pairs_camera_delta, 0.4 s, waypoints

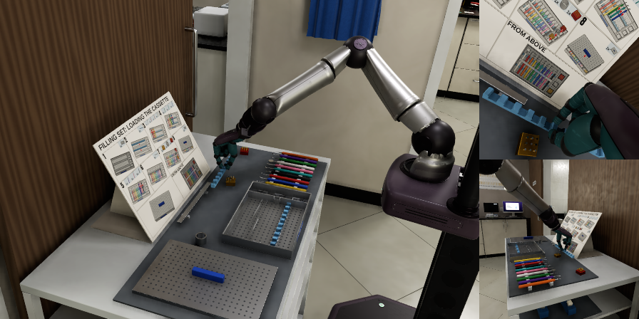R -51 18 1467, -5 88 48, -94 -21 28, 0, tips 15 35 124, 16 56 126, 6 44 67, -10 40 59, -21 40 54. Base. Camera 1646, 5 -87 -48

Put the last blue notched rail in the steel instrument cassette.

position x=+39 y=+32 z=-86 rotation rx=+0.5 ry=+0.1 rz=-0.1 grip=-1 thumb thumb_x=+1 thumb_y=+13 thumb_z=-5 index index_x=+2 index_y=-13 index_z=-5 middle middle_x=+0 middle_y=+0 middle_z=-3 ring ring_x=+0 ring_y=+1 ring_z=-2 little little_x=+0 little_y=+1 little_z=-3 | base forward=+0 left=+0 turn_left=+0.0
